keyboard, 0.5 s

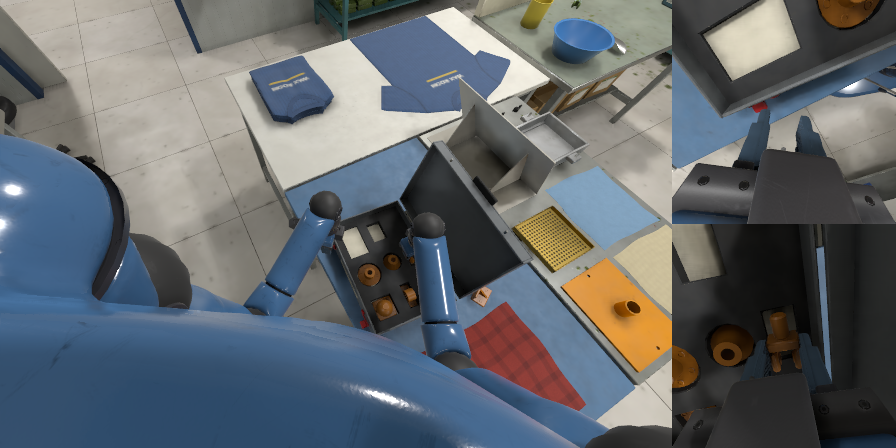R 241 827 335, 10 99 13, 92 -14 37, 35. L -24 800 349, 0 100 0, -22 0 -97, 33. Base. Camera 888, 0 89 46, 100 0 0

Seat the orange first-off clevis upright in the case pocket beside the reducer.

R> d1 f6 s1 k1 x7
